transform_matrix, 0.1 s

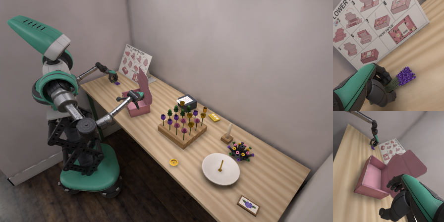R 468 -197 167, 19 16 -97, 31 93 22, 60, tips 15 9 124, 21 84 126, 4 85 125, -12 85 122, -28 87 110. L 410 452 15, 0 1 -100, -94 -35 0, 31, tips 16 -22 124, 21 -69 125, 4 -67 125, -13 -64 121, -27 -64 109. Base. Camera 201 -1302 1026, 31 70 -64, 91 -41 -1
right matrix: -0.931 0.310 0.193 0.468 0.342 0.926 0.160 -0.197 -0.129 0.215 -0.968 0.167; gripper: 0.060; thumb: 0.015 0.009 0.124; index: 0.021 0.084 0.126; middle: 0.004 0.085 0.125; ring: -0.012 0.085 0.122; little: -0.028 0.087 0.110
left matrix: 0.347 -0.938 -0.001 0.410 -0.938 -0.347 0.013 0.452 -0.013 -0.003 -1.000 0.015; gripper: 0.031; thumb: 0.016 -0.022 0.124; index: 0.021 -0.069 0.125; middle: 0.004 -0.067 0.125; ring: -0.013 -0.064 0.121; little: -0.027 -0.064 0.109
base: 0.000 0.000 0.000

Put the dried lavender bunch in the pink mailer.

right matrix: -0.931 0.311 0.193 0.468 0.342 0.926 0.160 -0.197 -0.129 0.215 -0.968 0.167; thumb: 0.015 0.008 0.123; index: 0.021 0.083 0.125
left matrix: 0.347 -0.938 -0.001 0.410 -0.938 -0.347 0.013 0.452 -0.013 -0.004 -1.000 0.026; gripper: 0.016; thumb: 0.016 -0.030 0.123; index: 0.021 -0.064 0.124; middle: 0.004 -0.065 0.124; ring: -0.012 -0.063 0.122; little: -0.028 -0.065 0.109
